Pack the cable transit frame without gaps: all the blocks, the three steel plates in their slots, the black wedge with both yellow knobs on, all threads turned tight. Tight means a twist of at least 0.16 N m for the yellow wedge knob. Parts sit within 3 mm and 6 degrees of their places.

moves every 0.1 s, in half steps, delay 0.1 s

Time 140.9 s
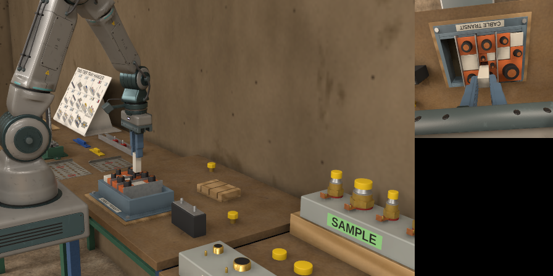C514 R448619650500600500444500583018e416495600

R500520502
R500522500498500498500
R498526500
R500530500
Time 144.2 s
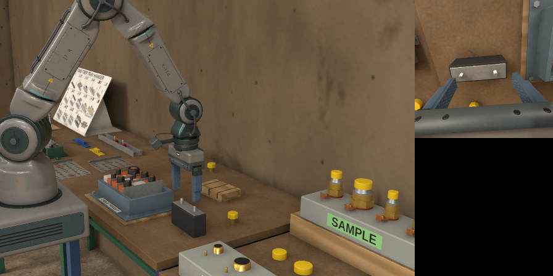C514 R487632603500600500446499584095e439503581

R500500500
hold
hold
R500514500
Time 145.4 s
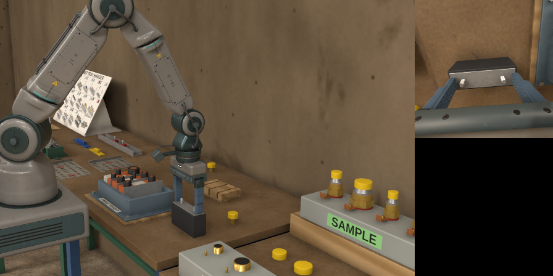C514 R487639603500600500445500584078e444507582

R500500500500500500460
R500500500500500500490
R500500500500500500490
R500500500500500500490
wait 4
R494474506
R486448514
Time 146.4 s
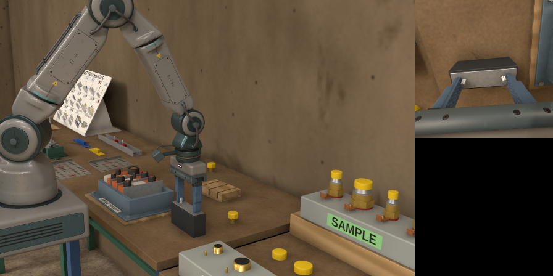C514 R487638603500600500446500584075e443506582

R480436520500496500500
R476442522500490500500
R480458522500478500500
R480470520500466500500
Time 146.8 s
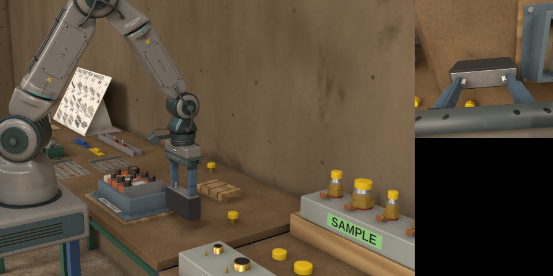C514 R483627607500600500439500580075e434500582

R480480520500460500500
R480484522500460500500
R478484524500460500500
R476486524500460500500
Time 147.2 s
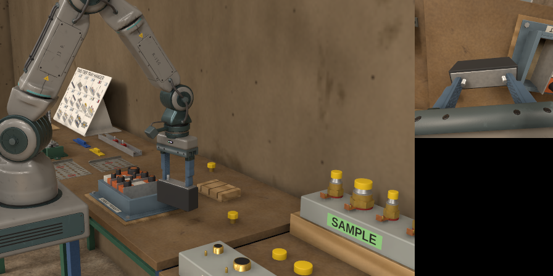C514 R478624612500600500420500560075e430498582

R474486524500460500500
R476486524500460500500
R476486524500460500500
R476488524500460500500
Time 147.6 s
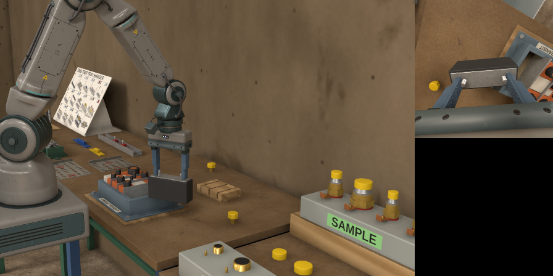C514 R473622616500600500406500535075e427497582

R474488524500460500500
R474486526500460500500
R476486526500460500500
R476486524500460500500
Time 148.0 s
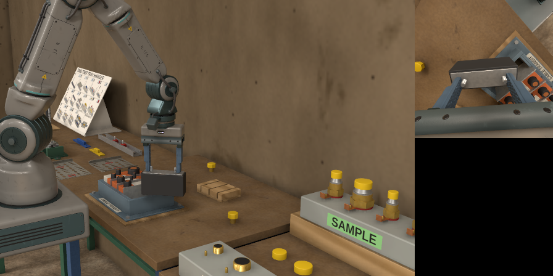C514 R468620621500600500400500507075e424496583

R476488524500460500500
R476486524502460500500
R476486524500462500500
R476486524500462500500e494498496
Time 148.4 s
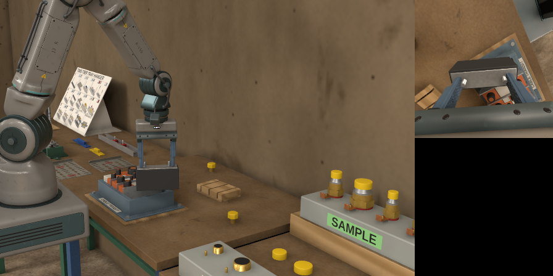C514 R463618626500600500402500479075e422495583

R474488526500460500500e496498496
R474488524500460500500e494498498
R476486524500460500500e490498504
R478486524500462500500e490498504
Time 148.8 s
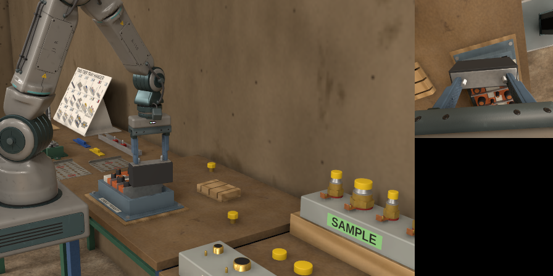C514 R458616631500600500412499453075e421494583

R486490516502476500500e494498502
Re498500500
R498498498500498500500
R500498498
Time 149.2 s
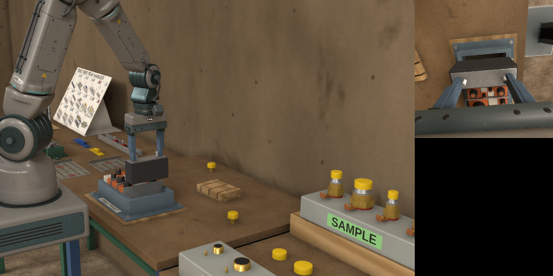C514 R456615633499600500418500443075e420494583

hold
R500502500
R500514500
R498522500
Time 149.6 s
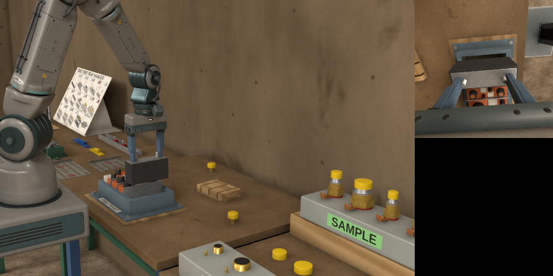C514 R456616633500600500418500443075e421495583

R498524500
R498524498
R498526500
R500526500
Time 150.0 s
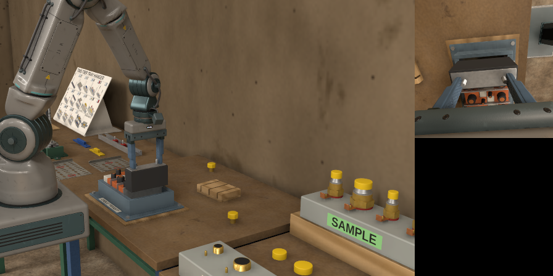C514 R456622633500600500418500443075e426497584

R498524500
R500528498
R498538498
R500546498
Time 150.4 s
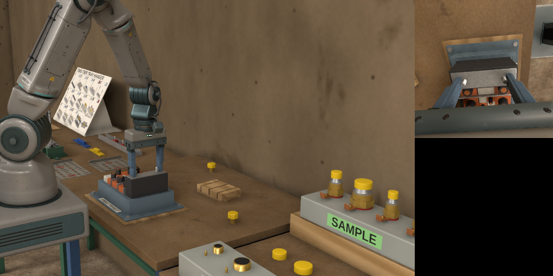C514 R456629633500600500418500443075e432499586

R498548498
R498538498
hold
hold
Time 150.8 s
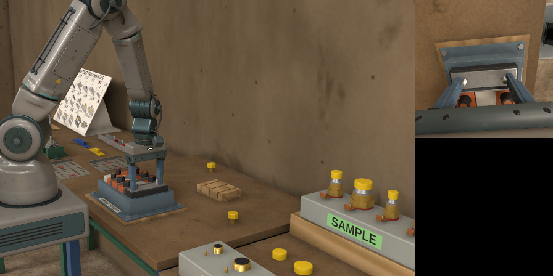C514 R456637633500600500418500443075e437503590

R500498498
hold
R500500498498500502510
R498500498498500502505
hold
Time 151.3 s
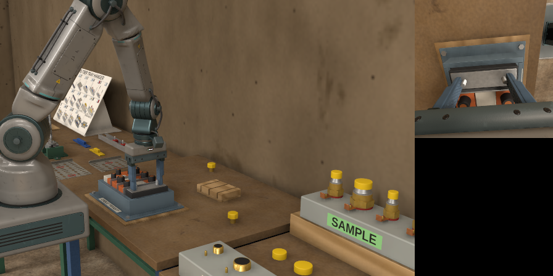C514 R456637633500600500418500443080e438503590

R500502500500500500500
hold
hold
R504474498
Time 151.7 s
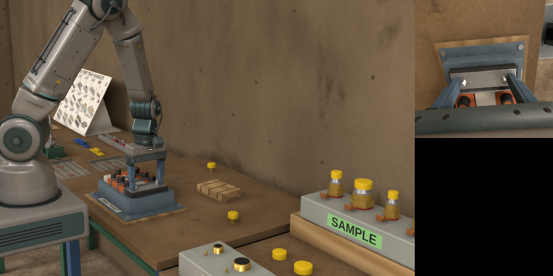C514 R456637633499600500418500443080e438503591

R512454496
R544458487
R578484475500498500467
R604508469
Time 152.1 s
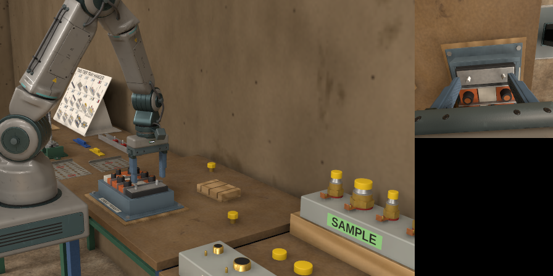C514 R461630631499600500418499443080e436502584

R606520465500496500500
R604528465
R606530467
R606530467500498498500
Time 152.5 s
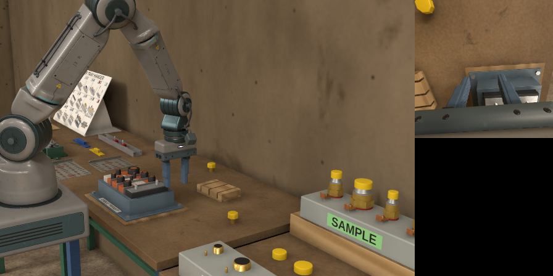C514 R483634624499600500419499441047e449510579

R606528467
R604528465500496498500
R604528467
R594526471
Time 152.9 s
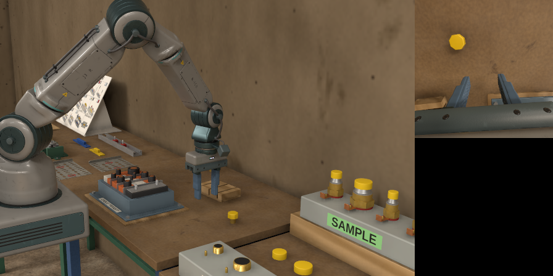C514 R504640618499600500420499439047e460521574

R578520475500498498500
R546512485
hold
hold
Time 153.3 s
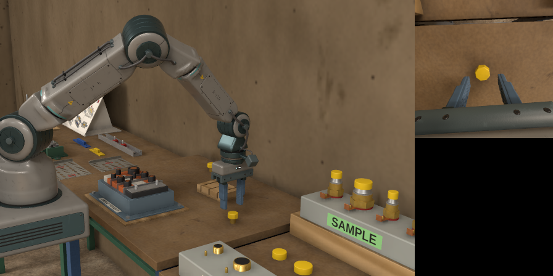C514 R518644613499600500421500439047e465528572

hold
hold
R500514502500498500500
R500530502500496500500
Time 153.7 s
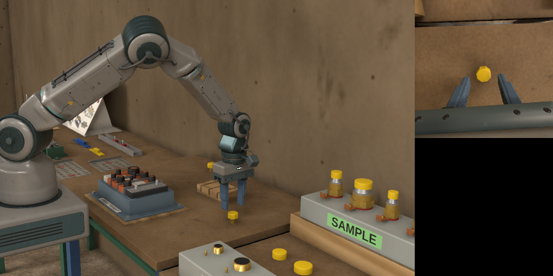C514 R517643614500600500421500439047e465528572

R500540502498496500500
R500538500498496500500
R498522500
hold
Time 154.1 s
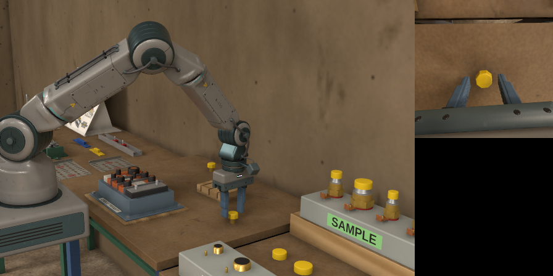C514 R517651614500600499423499436047e468532574

R500500500
R500500500500500500460
R500500500500500500460
R500500500500500500471
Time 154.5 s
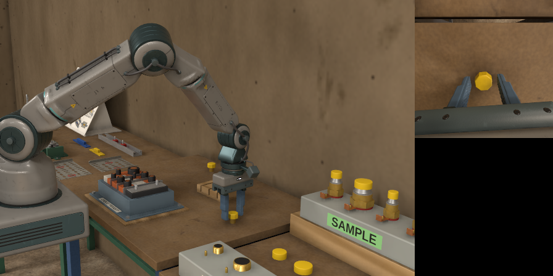C514 R517651614500600499423499436028e468532574

hold
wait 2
R488480502
R474460506
R444452511
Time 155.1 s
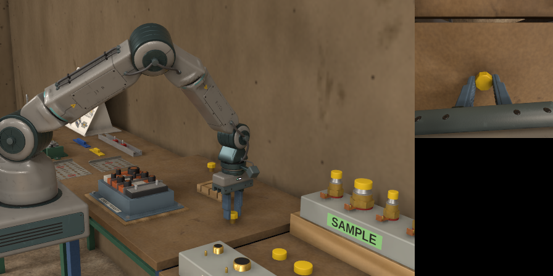C514 R516649614500600499423500436028e466529574

R420458517500502500500e454442501
R404462521500504500500
R400464521500504500500
R400464523500504502500
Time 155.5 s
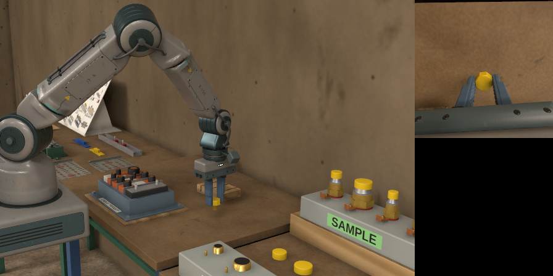C514 R500641617501600499422500437028e455516576

R400466523500504502500
R402464521500504502500
R400464521500504500500
R402464521500504500500
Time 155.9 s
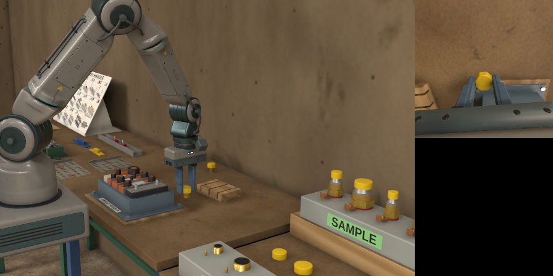C514 R480633622500600499420500440028e442505579

R402466521500504502500
R400470521500504502500
R402476521500504502500
R418492519
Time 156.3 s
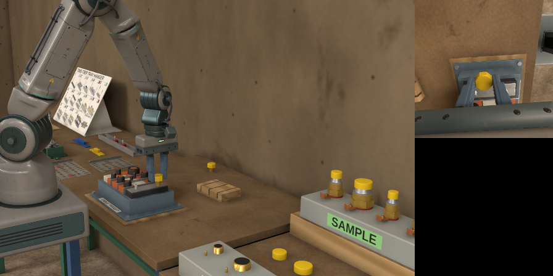C514 R460627626501600499418500442028e428497583

R440506513
R468510506
hold
hold
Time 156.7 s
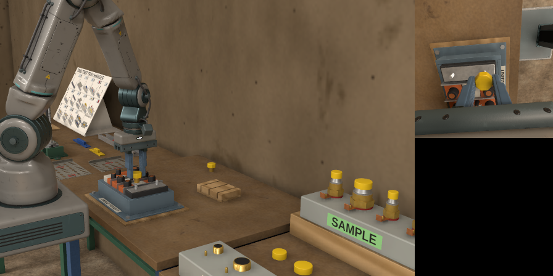C514 R449627628500600499418500443028e425496585

hold
hold
R500502502498502500500
R500504502
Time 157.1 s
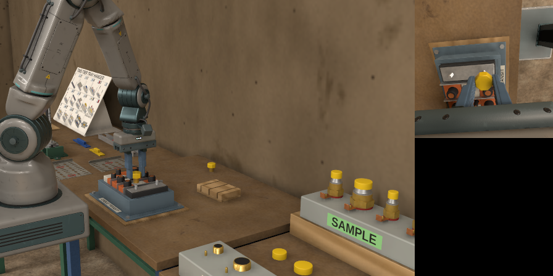C514 R449627628500600499418499443028e425496586

R500506502
R500506500
R498508500
R498510502
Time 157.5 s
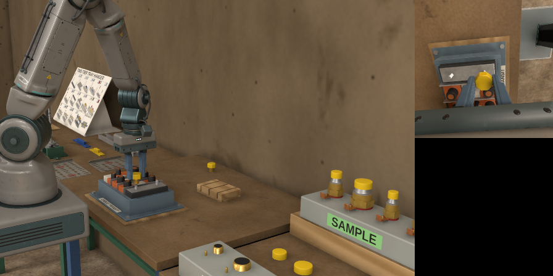C514 R449629628500600498418499443028e426497587

R500510502
R500510500
hold
hold
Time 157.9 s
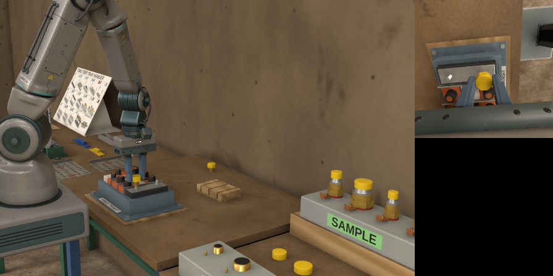C514 R449631628500600498418499443028e428498588

hold
R500504500
R502508500500508500500
R500508500500546500500
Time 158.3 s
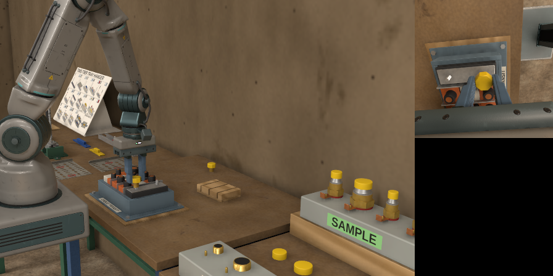C514 R449631628500600498417499445028e428498588

R500504500500588498500
R500504500500612498500
R500504500500618498500
R500504498500620498500
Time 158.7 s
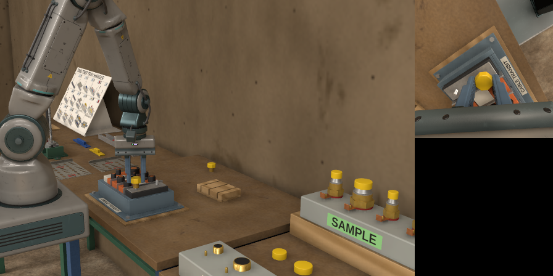C514 R449631628500600498400500499028e426497591

R498504498500620498500
R498504498500620498500
R498504500498620498500
R498504500498620498500e490500520
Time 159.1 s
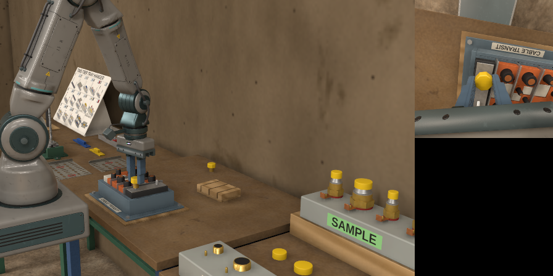C514 R449631628499600499440501580028e421496597

R498504500500618498500
R498506498500620500500
R498506500500620500500
R498506500500620498500
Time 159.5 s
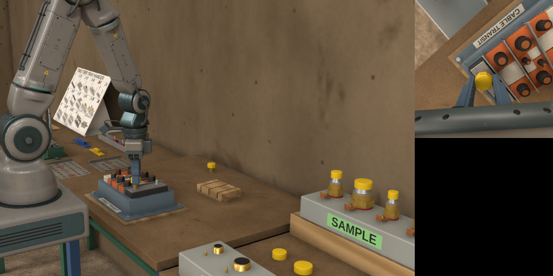C514 R449631628500600499518501598028e419496600

R498506500500618498500
R498506500500620500500
R498506502500620500500
R498506502500620500500
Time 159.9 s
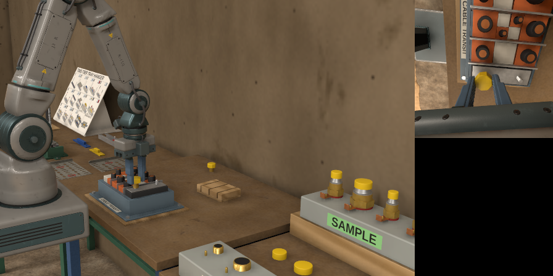C514 R449631628500600499578501562028e416496603

R500504502500620500500
R500504502500620500500
R500504502500612500500
R502504502500574498500
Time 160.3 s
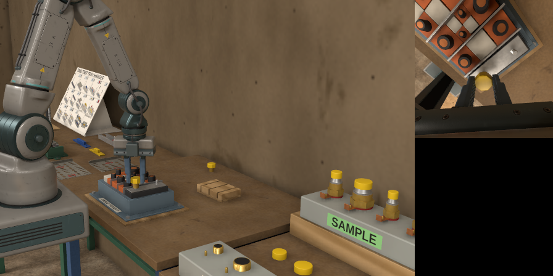C514 R449632628500600499597500477028e412496608

R502504502
hold
hold
R502504502500500500512
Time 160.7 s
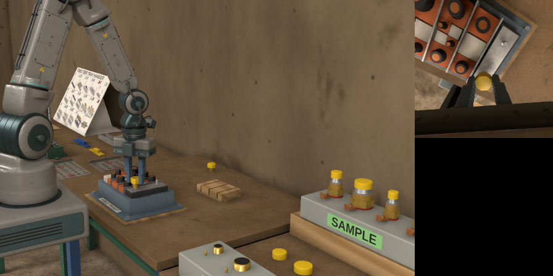C514 R449632628500600499593500464028e411496609

hold
hold
hold
R500500500500478498500
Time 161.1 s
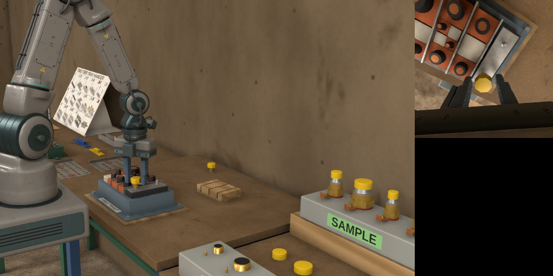C514 R449632628500600499593500464040e412496609

R500500500500436500500
R500500500500402502500
R500500500500388502500
R500500500500388502500e518500476
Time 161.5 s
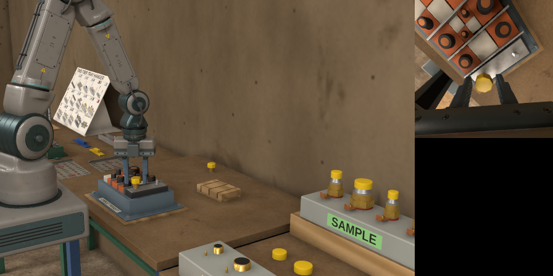C514 R449632628500600499598501520040e414496607

R500500500500388502500
R500500500500388502500
R500500500500388500500
R498500500500388500500
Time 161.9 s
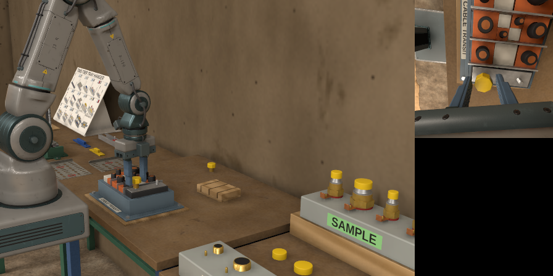C514 R449632628500600499555501583040e417496602

R500500500500388502500
R500500500500388502500
R500500500500388502500
R498500500498388502500
